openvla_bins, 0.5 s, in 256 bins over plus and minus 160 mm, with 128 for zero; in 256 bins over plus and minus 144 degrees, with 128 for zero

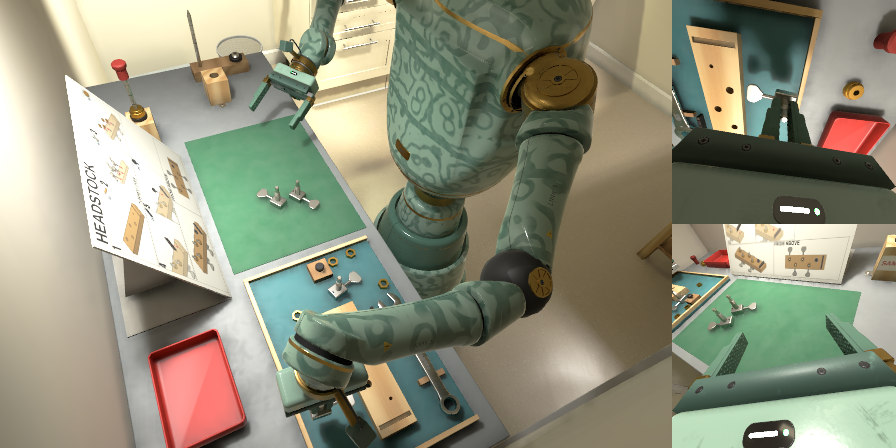R -151 -264 1034, -50 85 -17, -85 -44 29, 110. L -23 264 634, -5 62 79, -94 24 -24, 11. Base. Camera 751, 5 -61 -79

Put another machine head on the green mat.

128 128 128 128 128 128 255 107 46 159 127 135 138 0 128 128 128
